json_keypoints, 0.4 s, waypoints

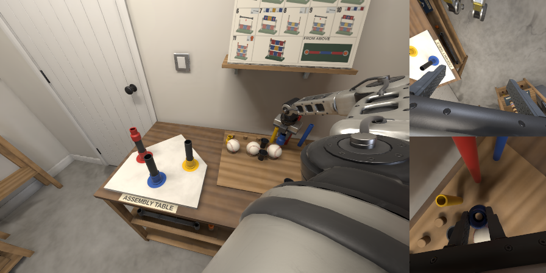R 227 -753 119, -1 -36 -93, -100 2 0, 29. L 293 177 570, 0 0 -100, 0 100 0, 110. Base. Head -43 40. Camera 102 -59 586, 56 -52 -64, -68 -73 0
{"right": {"points": [228.1, -710.1, 230.6, 250.9, -753.5, 118.4, 202.3, -752.4, 118.6]}, "left": {"points": [292.8, 176.9, 690.4, 292.6, 241.9, 570.4, 292.8, 111.9, 570.4]}, "base": [0.0, 0.0, 0.000], "head": [-0.751, 0.699]}

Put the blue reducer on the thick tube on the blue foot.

{"right": {"points": [249.6, -651.6, 280.0, 264.9, -693.0, 167.9, 245.1, -695.7, 168.0]}, "left": {"points": [292.4, 177.6, 690.4, 292.2, 242.4, 570.4, 292.4, 112.4, 570.5]}, "head": [-0.749, 0.699]}
